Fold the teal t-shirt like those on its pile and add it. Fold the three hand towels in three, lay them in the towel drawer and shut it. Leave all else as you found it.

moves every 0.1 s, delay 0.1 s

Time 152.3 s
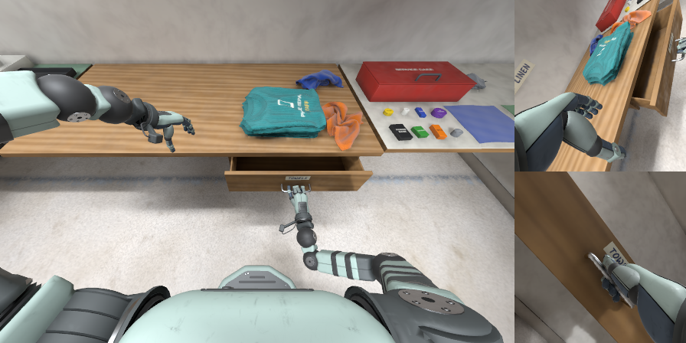C555 R542672339499562578500422562000t546584565i519550576m504548573r490549577e590631260 L444595345500600500453500412071t512502604i518419606m503419605r489419602e402521263 E500555

R499499470e502506476
R499499470e501506476
R499499471e501506476
R499499471e501505475
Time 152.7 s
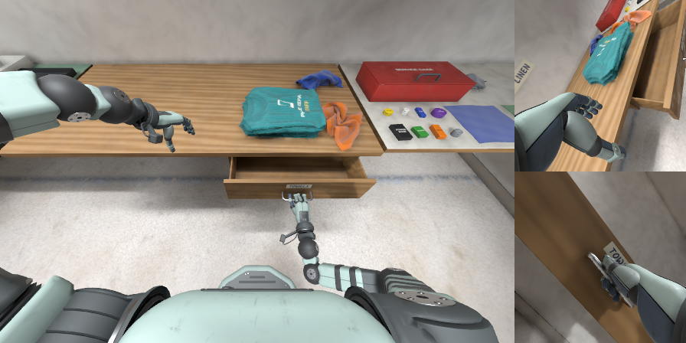C555 R542672328499563578500422563000t546584565i519549576m504548573r490549577e592634249 L444596345500600500453500412071t512502604i518419606m503419605r489419602e402521264 E500555

R499499471e500504475
R499499470e500503475
R499499470e500503474
R499499471e499502474
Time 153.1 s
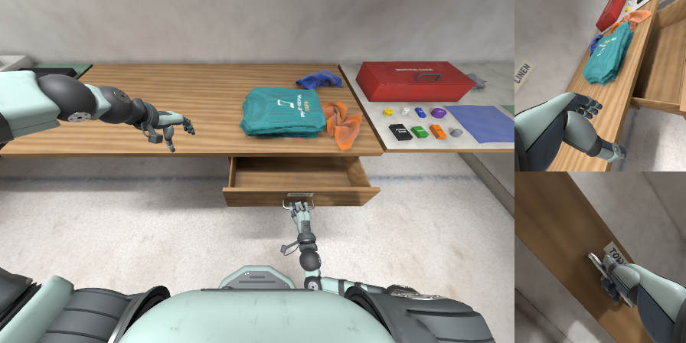C555 R542672320499563578500422563000t546584565i519549576m504548573r490549577e592634242 L444596345500600500453500412071t512502604i518419606m503419605r489419602e402521264 E500555

R499499471e499501474
R499499472e499500476
R499499480e499500484
R499499488
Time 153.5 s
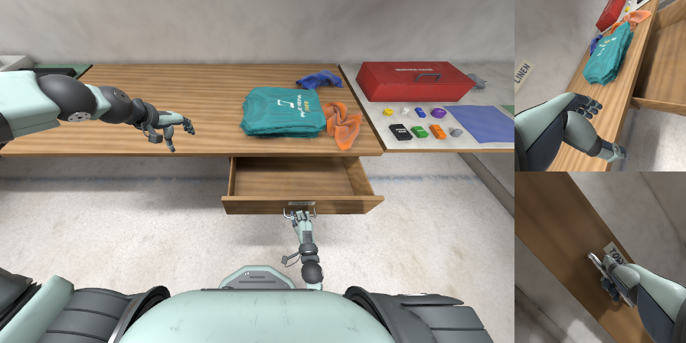C555 R542673311499563578500422563000t546584565i519549576m504548572r490549577e593635233 L444596345500600500453500412071t512502604i518419606m503419605r489419602e402521264 E500555

hold
hold
R499499484e499500487
R499499474e498499477
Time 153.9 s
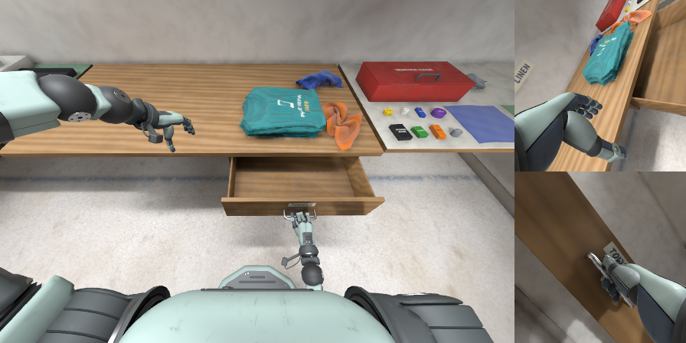C555 R542672311499562578500422562000t546584565i519549576m504548572r490549577e593635231 L444596345500600500453500412071t512502604i518419606m503419605r489419602e402521264 E500555

R499499468e498497473
R500499470e497497475
R499499479e498498483
hold
